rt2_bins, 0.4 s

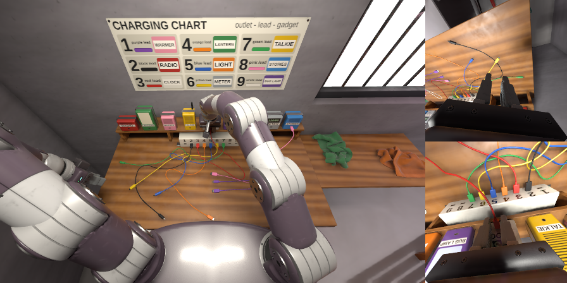R 607 11 961, 29 0 -96, 0 100 0, 22. L 302 420 1027, 24 -20 -95, 48 87 -6, 23. Base. Head 0 52. Camera 19 2 1619, 61 0 -79, 0 -100 0

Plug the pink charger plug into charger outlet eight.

0 110 127 157 128 128 151 165 128 128 128 128 128 128 193 128 128 128 128 128
